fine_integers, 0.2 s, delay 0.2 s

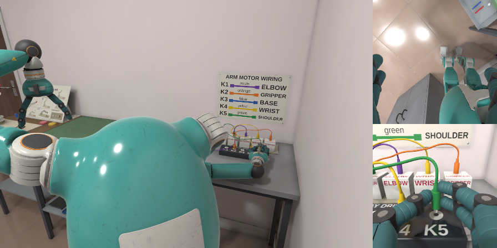R 279 -708 888, 71 -71 0, -71 -71 4, 5, tips 0 -11 144, 12 11 146, -12 13 146. L 366 244 1179, 0 0 -100, 0 -100 0, 126, tips 0 75 145, 12 -74 147, -12 -74 147. Base. Camera -541 104 1453, 85 -39 -36, -42 -91 -1
27907,-70756,88763,17600,-6848,17323,517,0,-1057,14434,1151,1083,14613,-1151,1257,14649,36610,24381,117937,31379,-2,39,12610,0,7514,14544,1152,-7404,14655,-1151,-7405,14655,0,0,0

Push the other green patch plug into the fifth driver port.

27865,-70796,87846,17598,-6858,17323,0,0,1203,13185,1151,-800,13726,-1151,-734,13755,36591,24369,117934,31380,-1,39,12610,0,7515,14544,1151,-7405,14655,-1151,-7405,14655,-9,-24,-5
